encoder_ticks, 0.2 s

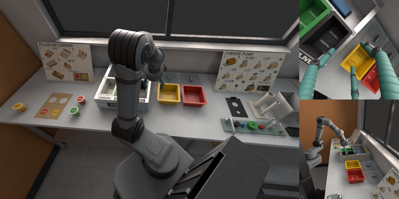R joints -13 77 11 122 7 32 54, 417 -298 160, 26 -27 -93, 62 -69 38, 98. Torso joints 732. Base. Head -42 52. Camera -4 118 740, 46 -41 -79, -67 -74 0
1898,2922,2171,3432,2124,2407,2665,98,732,0,0,2048,1570,2637

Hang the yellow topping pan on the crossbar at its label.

1927,2996,2202,3438,2231,2382,2478,98,732,0,0,2048,1568,2637
